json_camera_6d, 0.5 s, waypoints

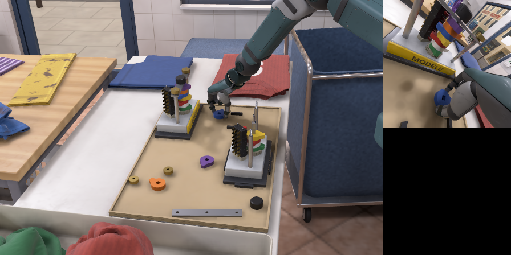R 93 -51 1593, 8 84 54, -70 -34 62, 21, tips 14 21 124, 15 71 125, 6 44 69. Base. Camera 805, -5 -86 -52
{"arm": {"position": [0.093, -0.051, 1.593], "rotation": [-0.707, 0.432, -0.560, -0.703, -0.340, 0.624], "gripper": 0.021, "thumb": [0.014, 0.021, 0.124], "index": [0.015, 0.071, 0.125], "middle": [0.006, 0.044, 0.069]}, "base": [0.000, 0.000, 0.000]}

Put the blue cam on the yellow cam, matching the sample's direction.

{"arm": {"position": [0.095, -0.051, 1.595], "rotation": [-0.828, 0.253, -0.501, -0.561, -0.400, 0.725], "gripper": 0.007, "thumb": [0.016, 0.027, 0.123], "index": [0.015, 0.065, 0.124], "middle": [0.006, 0.044, 0.069]}, "base": [0.000, 0.000, 0.000]}
